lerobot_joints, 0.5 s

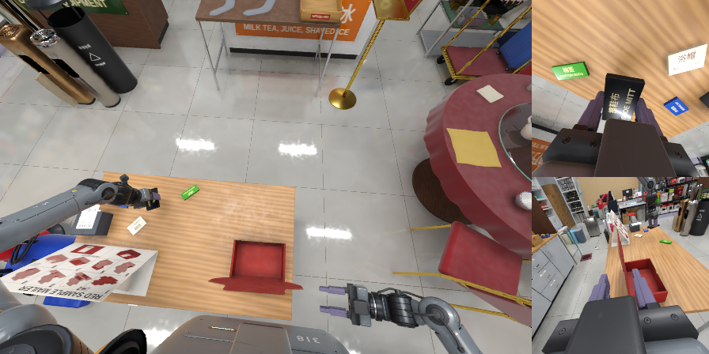R joints -58 46 14 123 -69 28 -11, 86 -187 1108, -3 96 -26, 100 4 0, 42. L joints 51 73 -99 80 -34 -8 -59, 374 568 929, 16 7 -98, -42 91 -1, 56. Torso joints 661. Base. Head 6 69. Camera 216 6 1768, 36 4 -93, 10 -100 0
{"right_j1.pos": -58.3, "right_j2.pos": 45.6, "right_j3.pos": 13.8, "right_j4.pos": 123.1, "right_j5.pos": -68.6, "right_j6.pos": 28.4, "right_j7.pos": -11.0, "right_grip.pos": 45, "left_j1.pos": 51.0, "left_j2.pos": 73.3, "left_j3.pos": -98.5, "left_j4.pos": 80.3, "left_j5.pos": -34.0, "left_j6.pos": -8.2, "left_j7.pos": -59.5, "left_grip.pos": 59, "t1.pos": 661.3, "forward.pos": 0.0, "left.pos": 0.0, "turn_left.pos": 0.0, "pan.pos": 5.7, "tilt.pos": 68.8}

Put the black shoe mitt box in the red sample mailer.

{"right_j1.pos": -58.4, "right_j2.pos": 45.6, "right_j3.pos": 13.9, "right_j4.pos": 123.2, "right_j5.pos": -68.6, "right_j6.pos": 28.4, "right_j7.pos": -11.0, "right_grip.pos": 45, "left_j1.pos": 52.4, "left_j2.pos": 74.7, "left_j3.pos": -103.3, "left_j4.pos": 100.9, "left_j5.pos": -33.0, "left_j6.pos": -21.2, "left_j7.pos": -53.9, "left_grip.pos": 45, "t1.pos": 661.2, "forward.pos": -0.1, "left.pos": -0.1, "turn_left.pos": 0.0, "pan.pos": 5.7, "tilt.pos": 68.7}
